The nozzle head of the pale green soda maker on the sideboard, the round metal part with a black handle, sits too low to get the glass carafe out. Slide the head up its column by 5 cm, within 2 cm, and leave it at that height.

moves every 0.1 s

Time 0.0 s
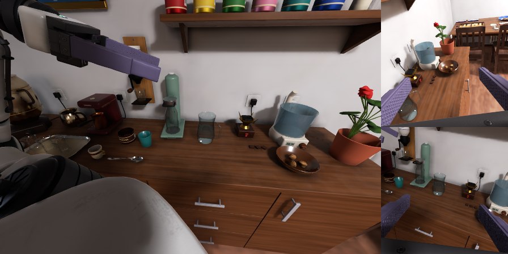C533 R562524252479532592598502521128e607570176 L481513326591536521522502402128e385555301

hold
L499502506499498501500
L498506515497494503500
L498510524494490504500
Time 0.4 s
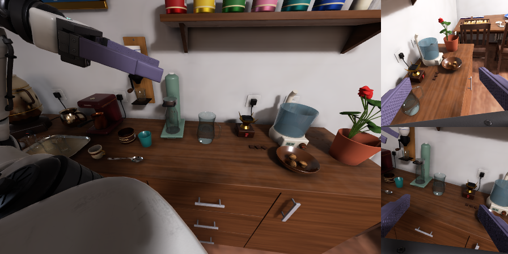C533 R562524252479532592598502521128e607570176 L480515330588540526528500404128e385553300

L497512531493487505500
L496514535492486506500
L495515535492485507500
L495515534492485507500
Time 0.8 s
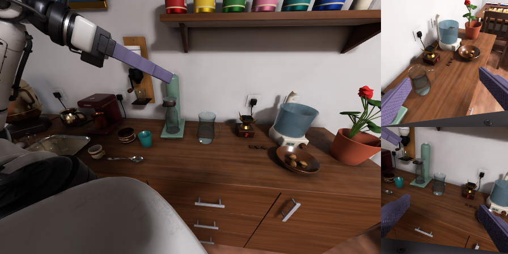C533 R562524252479532592598502521128e607570176 L478521346577552538548492413128e384546300

L495514534492485506500
L495515534492485506500e506485512
L495515534493485506500
L495516534493485507500
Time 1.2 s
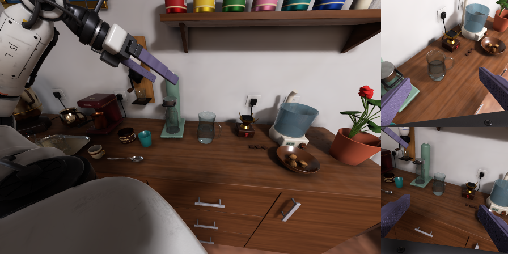C533 R562523252479532592598502521128e607569176 L476528361561564546568487428128e387539305

L494516532492485507500
L494516532492485506500
L494516532493485506500
L495516532493486506500
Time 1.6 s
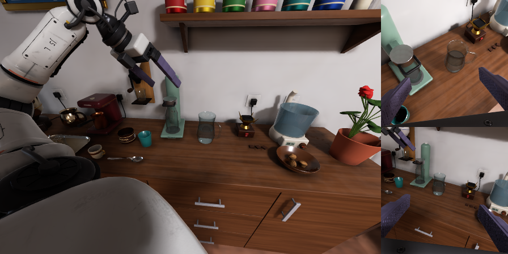C533 R562523252479532592598502521128e607569176 L473535375544575549584487447128e392533313

L495516531492486507500
L495515527493487506500e524505530
L496513522495489504500e521508524
L497510518496491504500e520508520
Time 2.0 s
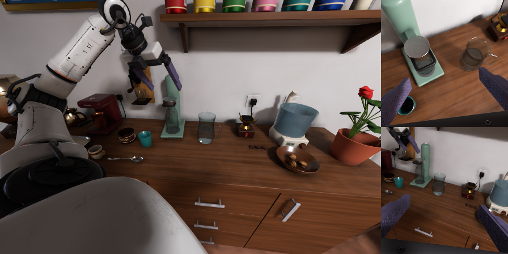C533 R562524252479532592598502521128e607570176 L471542387528583548593489464128e402535326

L497510515496492504500e521509518
L497511514496493503500e510501508
L497510512497494503500e502485499
L498506510498494503500
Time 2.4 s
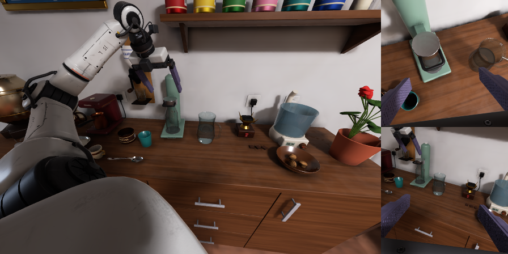C533 R562524252479532592598502521128e607570176 L470546393519587545596492475128e407534330

L499507510498494503500
L499509512497494502500
L497515517495491504500
L495520521493488505500
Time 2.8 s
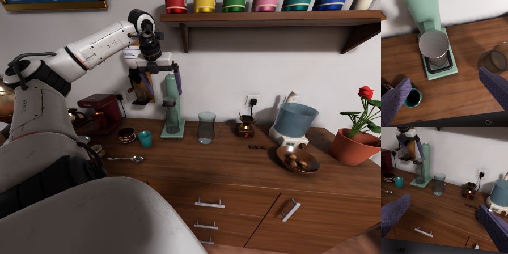C533 R562524252479532592598502521128e607570176 L469551399508591540599496488128e409521328

L497520517494489505500
L499516511496492503500
L499508505498496501500
L499503501500499500500
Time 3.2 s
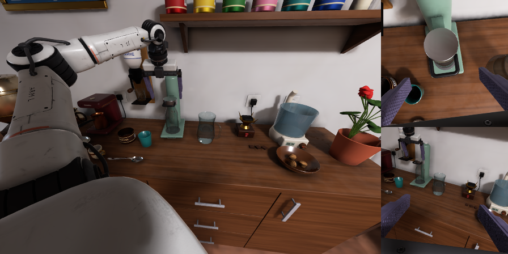C533 R562524252479532592598502521128e607569176 L468557403501594535600500498128e415514329

hold
L500500500
L500502501
L500511505
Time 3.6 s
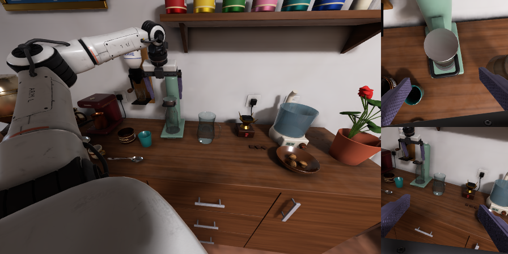C533 R562524252479532592598502521128e607570176 L468558404501593536600500498128e415514329

L500522511
L501529515
L501531515500499500472
L501529513
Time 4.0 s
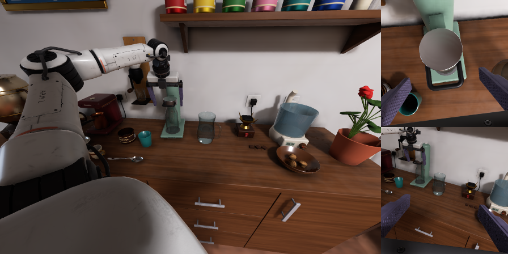C533 R562524252479532592598502521128e607570176 L468571410500594535600500499127e416517332

L500524510500500500460
L500517507501500500468
L500511505
L500505502
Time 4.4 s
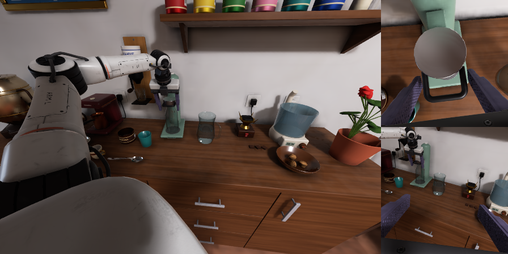C533 R562524252479532592598502521128e607570176 L468578413500593536600500499086e417520333

L500501501
hold
L500500500500500500460
L500500500500500500460
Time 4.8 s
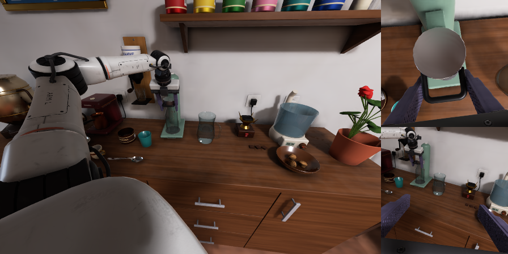C533 R562524252479532592598502521128e607570176 L468578413500593536600500499069e417520333

L499500500500500500460
L499500500500500500490
L499499500500500500490
L499495500500500500490
L499490500
L499483500
L500479500
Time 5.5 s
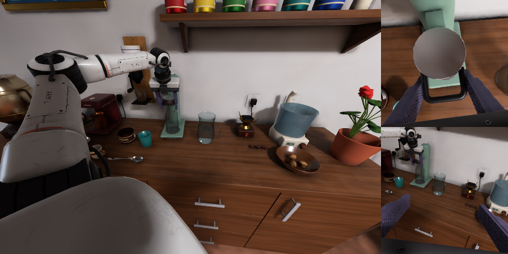C533 R562524252479532592598502521128e607569176 L468575413500593536600500499069e417518333

L500478500
L500478500
L500482500
L500488500
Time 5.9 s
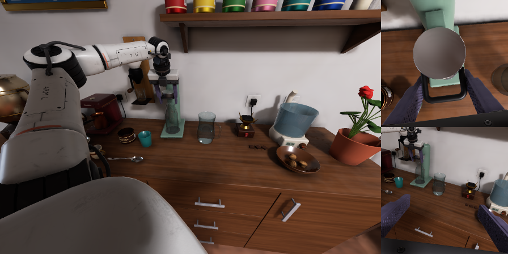C533 R562524252479532592598502521128e607569176 L468567413500593535600500499069e419514332

L500492500
hold
L500497500
hold
L500499500500500500540
L500500500500500500540
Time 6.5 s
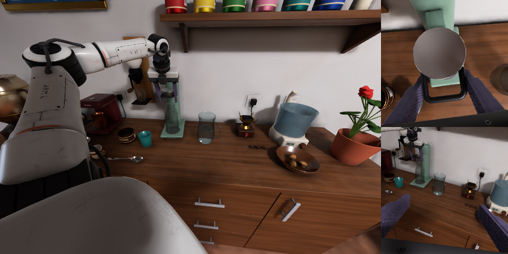C533 R562524252479532592598502521128e607570176 L468565413500593535600500499069e420514332

L500500500500500500540
L500500500500500500540
L500500500500500500540
L500500500500500500540
L500500500500500500534
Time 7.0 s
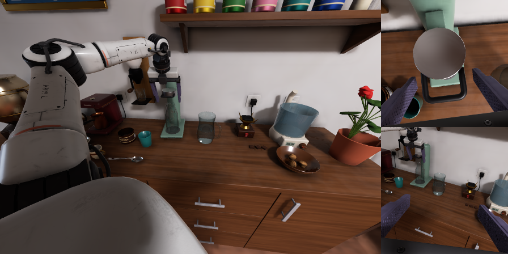C533 R562524252479532592598502521128e607570176 L468565413500593536600500499109e420513332

hold
hold
hold
hold
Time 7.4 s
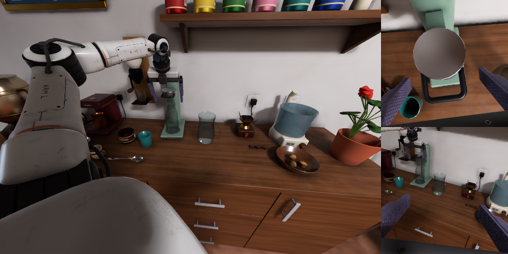C533 R562524252479532592598502521128e607570176 L468565413500593536600500499128e420513332

hold
L500499499
L499493493
L499485487e493501496
L500476479
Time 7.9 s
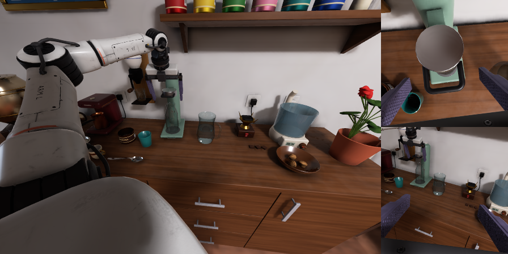C533 R562524252479532592598502521128e607570176 L468560409501593536600500499128e418514331

L500469474
L499466471
L499467471
L499474477
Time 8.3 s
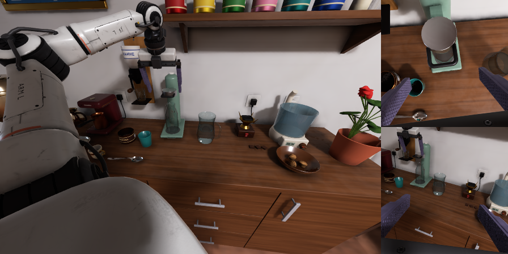C533 R562524252479532592598502521128e607569176 L468546396501593536600500499128e414510327

L500482484
L500491492
hold
hold
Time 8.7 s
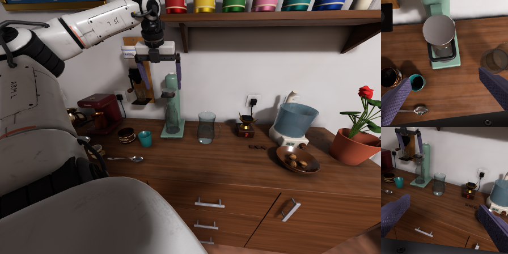C533 R562524252479532592598502521128e607569176 L468542393501593536600500499128e414508325

hold
hold
hold
hold
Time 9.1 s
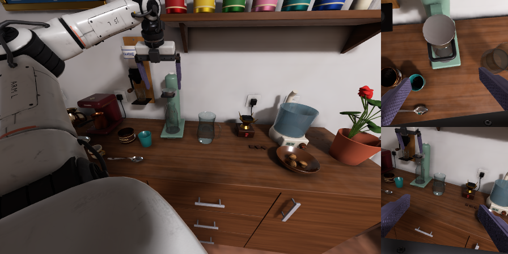C533 R562524252479532592598502521128e607569176 L468542393500593536600500499128e414508325

hold
hold
hold
hold
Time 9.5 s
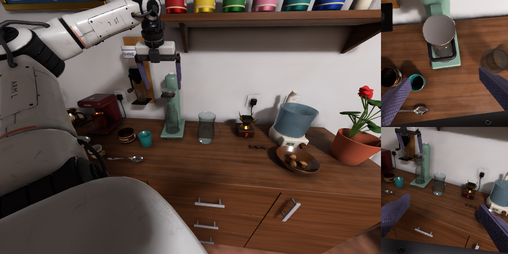C533 R562524252479532592598502521128e607569176 L468542393500593536600500499128e414508325

done
